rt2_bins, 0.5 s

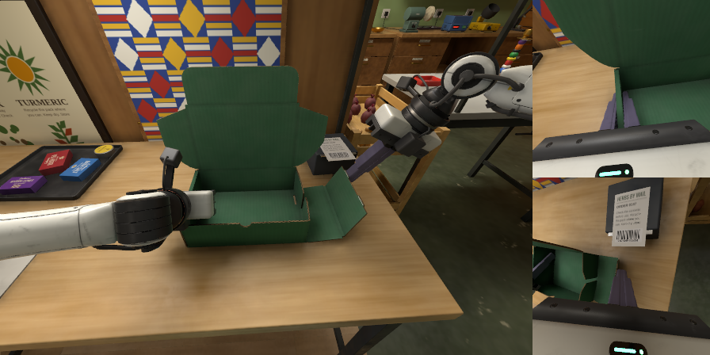R 492 -300 859, 26 37 -89, -16 -89 -42, 0. L 559 63 801, 77 -13 -63, -17 -99 0, 9. Base. Camera 152 -18 1183, 75 -17 -64, -22 -98 0

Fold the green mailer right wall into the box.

0 130 141 107 134 104 116 255 128 128 128 128 128 128 238 128 128 128
